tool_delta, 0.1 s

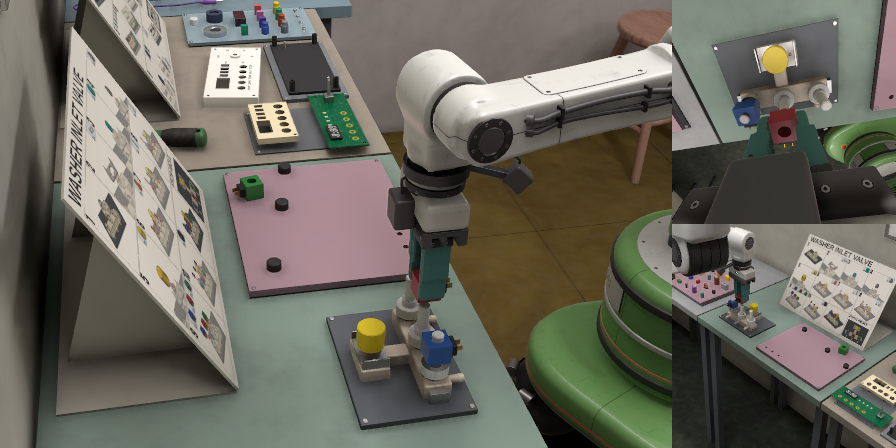R 113 632 855, 0 100 0, -21 0 98, 28. Base. Camera 744, 1 55 84, 100 -2 0

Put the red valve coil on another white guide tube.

R500501507500500500473 B500500500
